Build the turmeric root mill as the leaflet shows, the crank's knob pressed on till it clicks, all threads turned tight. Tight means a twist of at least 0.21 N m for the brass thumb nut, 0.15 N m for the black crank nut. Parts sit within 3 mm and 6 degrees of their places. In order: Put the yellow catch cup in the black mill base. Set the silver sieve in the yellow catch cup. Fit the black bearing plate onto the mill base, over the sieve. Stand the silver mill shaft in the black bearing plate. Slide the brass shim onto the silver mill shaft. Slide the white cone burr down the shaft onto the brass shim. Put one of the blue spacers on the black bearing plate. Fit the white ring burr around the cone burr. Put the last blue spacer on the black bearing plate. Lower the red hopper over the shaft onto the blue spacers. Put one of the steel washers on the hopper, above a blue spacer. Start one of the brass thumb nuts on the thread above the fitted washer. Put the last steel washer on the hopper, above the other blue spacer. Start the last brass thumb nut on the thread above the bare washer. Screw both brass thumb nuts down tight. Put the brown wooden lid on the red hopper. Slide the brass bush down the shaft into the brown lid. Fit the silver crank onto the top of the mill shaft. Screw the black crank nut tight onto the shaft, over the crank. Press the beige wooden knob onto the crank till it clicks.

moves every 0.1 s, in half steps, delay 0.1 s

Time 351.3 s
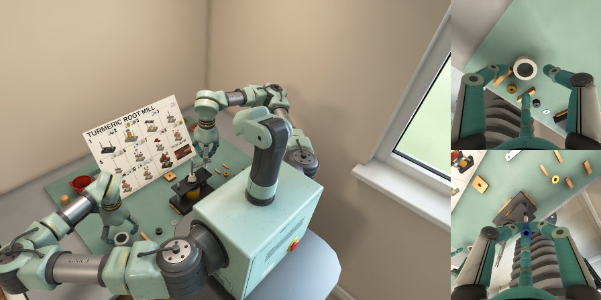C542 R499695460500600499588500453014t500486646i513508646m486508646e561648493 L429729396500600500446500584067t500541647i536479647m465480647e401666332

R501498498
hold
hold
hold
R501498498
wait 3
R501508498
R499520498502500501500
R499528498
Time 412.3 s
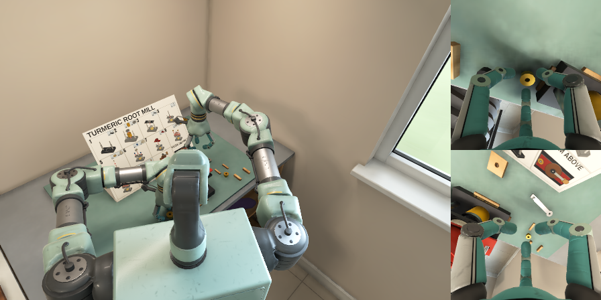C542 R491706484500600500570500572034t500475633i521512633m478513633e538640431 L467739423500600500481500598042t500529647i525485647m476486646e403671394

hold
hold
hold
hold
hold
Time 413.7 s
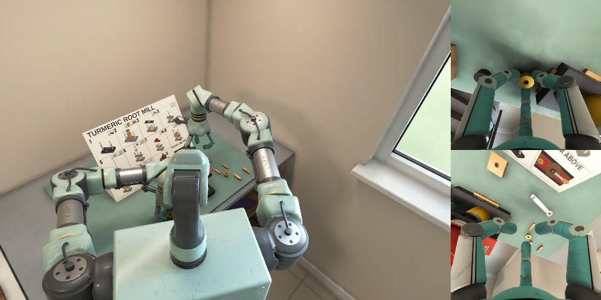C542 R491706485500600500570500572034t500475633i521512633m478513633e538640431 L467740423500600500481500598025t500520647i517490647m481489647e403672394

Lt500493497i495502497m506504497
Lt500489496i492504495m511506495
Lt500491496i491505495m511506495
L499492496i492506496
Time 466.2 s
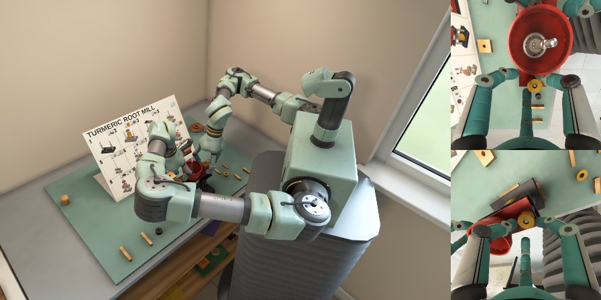C542 R501705455485598485596511475035t500475647i524512647m478512646e529651530 L473705439514598514596490474036t500526647i522489646m476488647e474638362

R518500557i498501500 L487498439t500498499i500499500m502499499
R498500536t500504498i500501500 L510498460t500495498m500499500
R469500509t500505498 L536498488t500495498m499500500
R445498488t500501499 L557498509t500499500
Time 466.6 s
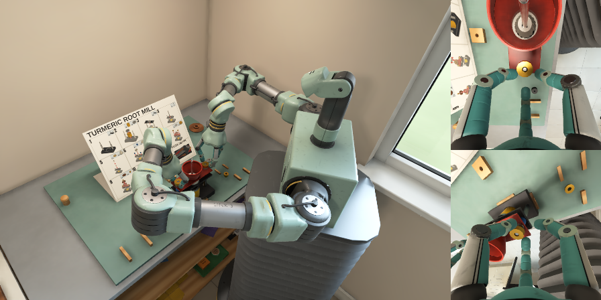C542 R502705464485598485596510475034t500475647i521513647m478513646e537652537 L473705431514598515596490475034t500525646i521486646m479487646e474638353

R443498481 L559500517
R470498473m500492500 L534500526i499507499
R509498464t500500501m504492499 L499500534i496508499
R540496456m502496499 L468496540i498505499
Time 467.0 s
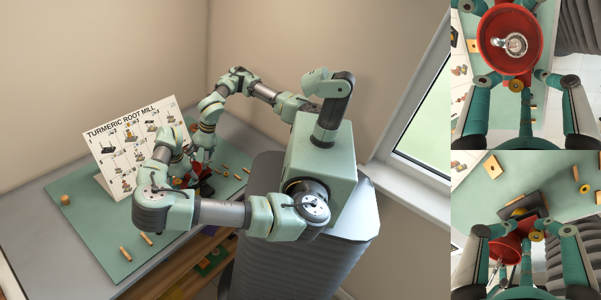C542 R495705460486598485596510475035t500475646i522513647m478514647e532652533 L480705434514598515596490475035t500525647i522485647m478488646e474638355

R546496458 L461498538i500502500
R541498484i492505500m499500500 L466498512i501500500m506498500
R528498519i491501499 L477498477m508499499
R522498550i496500499m499501500 L483498447m505499499
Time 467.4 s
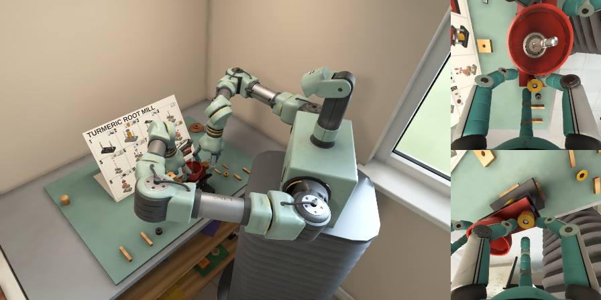C542 R501705455485598485596511475034t500475647i523513647m479511646e529652530 L473705439514598514596490475035t500525647i521488646m476488647e474638362

R518498557t500501499m500501500e554494545 L487496439m502499499
R498500536t500504498i501500500 L507498459m500499500
R469498509t500505498i501500500 L536498486t500495498m499500500
R445498488t500502499 L558500509t500499499
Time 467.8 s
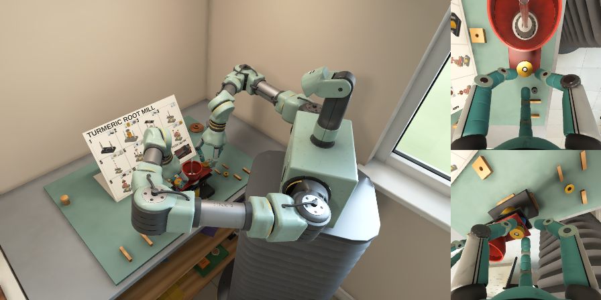C542 R502705463485598485596510475034t500474647i521513646m478513646e537651537 L473705431514598515596490475035t500525647i522487646m479487646e474638353

R443498481t500500501 L561500516
R470498473t500499501m501495500 L534500524t500501501i500509500
R507498465t500499500m503492499 L497500532i496508499
R538496456 L468496542i498505499
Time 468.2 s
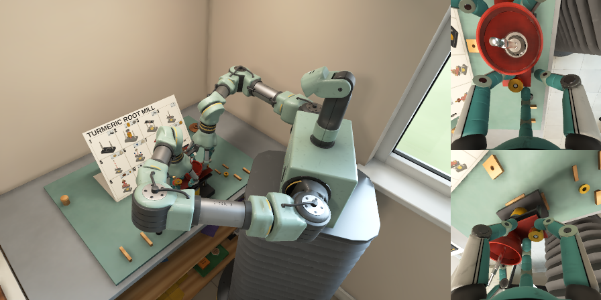C542 R495705460486598485596510475035t500475647i522512647m478515647e532651533 L480705434514598515596490475035t500525647i523486647m478487646e474638355

R546496458 L461498540i499502500
R541498484i492505500m500500499 L466498512i500499500m505498500
R529498521i489503499m500501500 L475500476m508499499
R522498550i495500499 L480498445m505499500
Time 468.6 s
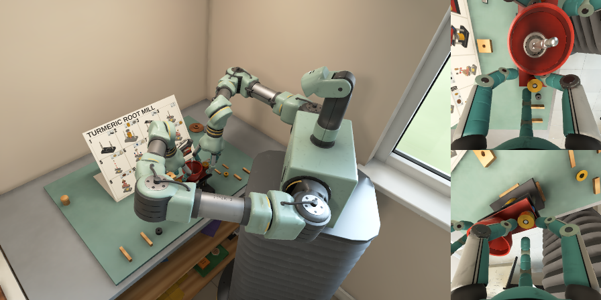C542 R501705456485598485596511475035t500475646i523513647m479512646e529651531 L473705439514598514596490475035t500525647i521488647m476488647e474638362

R518498557i499499500 L487496439t500498499m502499500
R498500536t500505499i501499500 L510496460t500495498
R467500509 L536498488t500495498
R445498488t500501500 L558498509t500499500
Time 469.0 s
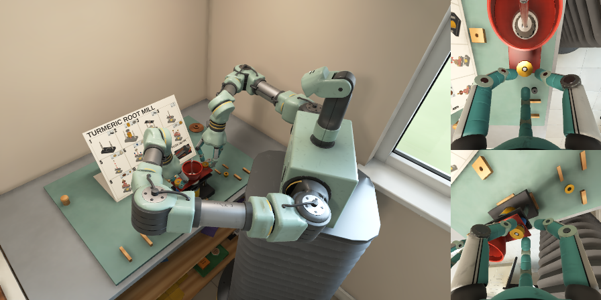C542 R502705464485598485596510475034t500475646i521512647m478513647e537651537 L473705431514598515596490475035t500525647i521486647m479487647e474637353

R443498481 L558500515
R470498473m501494499 L534500524i499507500
R509498464m504492498 L497502534i496509499
R540496456m501495499 L468498542i498505499
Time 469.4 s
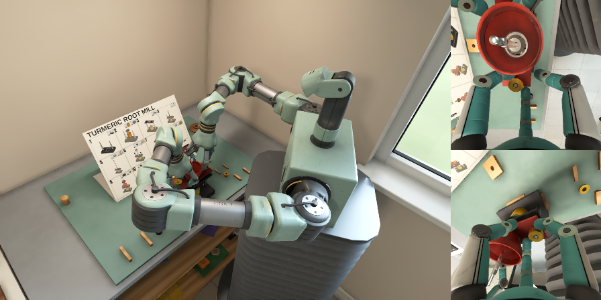C542 R495705460486598485596510475034t500475647i522512647m478515647e532651533 L480705434514598515596490475035t500525647i522485647m479487647e474637355

R546496458m500498500 L461498540i500502500
R541498484i494503499 L466498512i501500500m505498499
R528498519i491501498 L476498475m508499499
R522498550i495501499 L482498445m504499499
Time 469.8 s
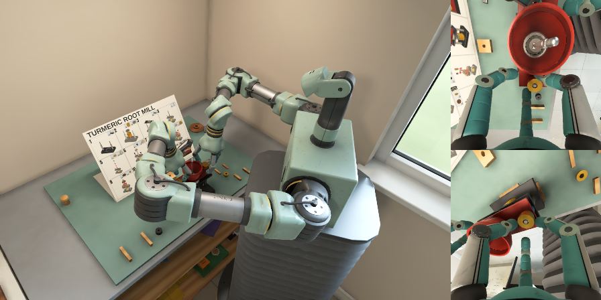C542 R501705456485598485596511475035t500475647i524511647m479512646e529652531 L473705439514598514596490475035t500525647i522488647m476488647e474638362

R518498557i498502500 L487496439m502499500
R496500537t500504499i500501500 L508498460t500495498
R467500509t500505498 L536498488m499500500
R445498488t500501499 L558498509t500499500
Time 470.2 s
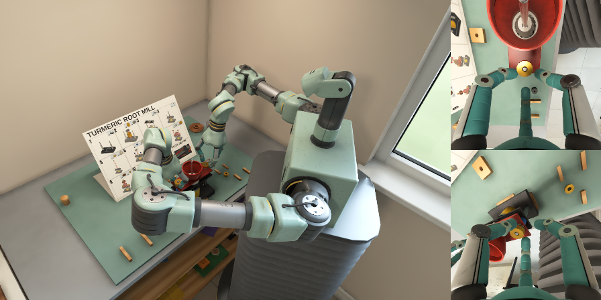C542 R502705464485598485596510475034t500475647i521513646m479512646e537652537 L473705431514598515596490475034t500525646i522487647m479487647e474637353

R443498483m499498500 L560500514
R470498473t500499501m501494500 L534502524t500501500i498506499
R507500465m503492499 L497502532i496508498
R540498456m501495499 L466496543i498505499
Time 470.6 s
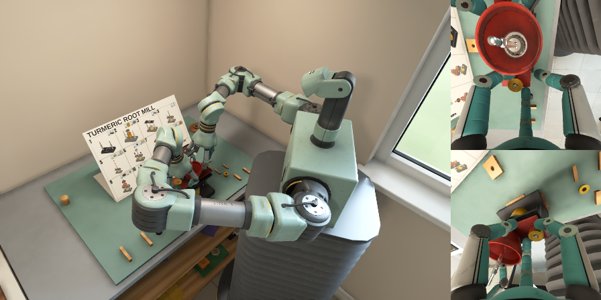C542 R495705460486598485596510475035t500475646i522512646m478515647e532652533 L480705434514598515596490475036t500525647i522485647m478487647e474637355

R544498458m500497500 L463496539i500502500
R530498489m500500499 L480496510m505498499
R506498523i490504499m500501500 L501498475i500499500m508499499
R498498536 L510498462m507500499
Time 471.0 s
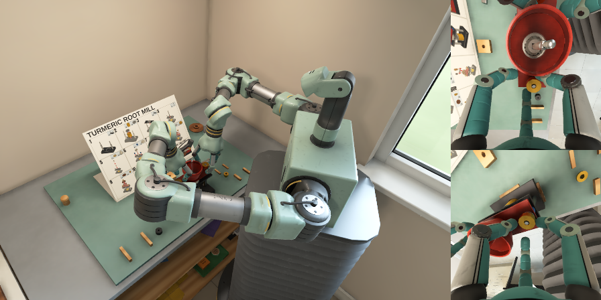C542 R500705456485598485596510475035t500475647i524513647m479512646e529652531 L474705439514598514596490475036t500525646i521488647m476487647e474638362

Ri499500500
Ri501499500 Lm501500500
L501498498m498500500
hold
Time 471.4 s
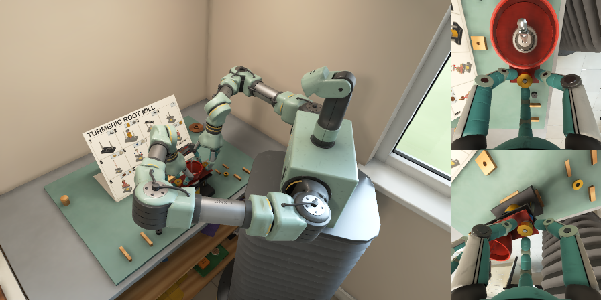C542 R500705460485598485596510475034t500475647i521513646m478512646e533652534 L476705435514598515596490475033t500525646i521488646m480487646e474637357

R502498501 L498498494
R518500514500504500500 L480502481500502500500
R528504525500506500500 L467504470499504498500
R510504520 L487504475
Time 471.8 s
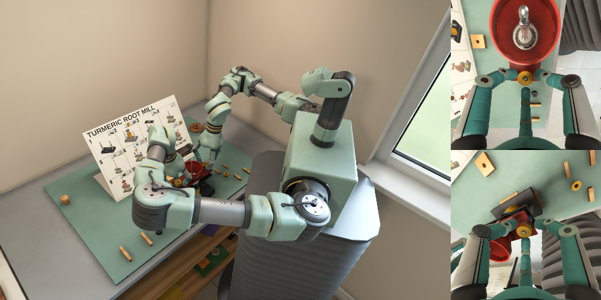C542 R501705461485598485596510474034t500475647i522513646m478512646e533652535 L474705433514598514596490474034t500525646i521488646m478487646e474637356

R476502503 L523502494
R447498488502500499500 L554500508500502500500
R443498481 L558500515
R470496473m503494499e468490474 L534500524i500505499
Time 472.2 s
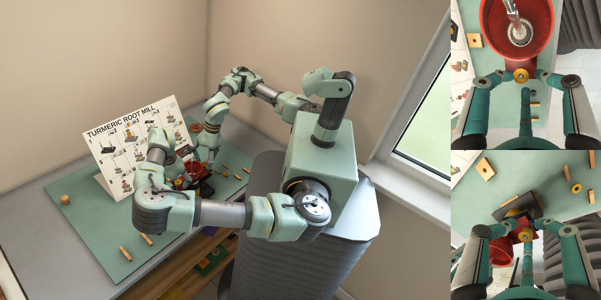C542 R497706462486598485596510473038t500475647i522513646m476519648e534653535 L476706432514598514596490473038t500525646i523480647m478487646e474638354

R509498464m504493498 L499500534i497507499
R537496454 L471496544i498504499
R543498455i496500500m500498500 L461496540i500502500
R539498483i492500499m499501501 L466498512m507499499
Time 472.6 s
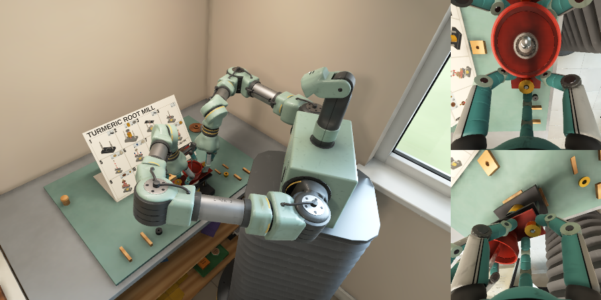C542 R498706457486598486596510472038t500475647i530511648m479511646e530651531 L476706438515598514596489473038t500525646i521488646m472488647e474638359

R528496519i490500498 L474498474m508500499
R522496548i492500498 L482498445t500497499i496502498m505502498
R518498555i498501500 L485498438t500497499i500499500m500501500
R495498535t500504498i501501500 L505498457t500493499i501499501
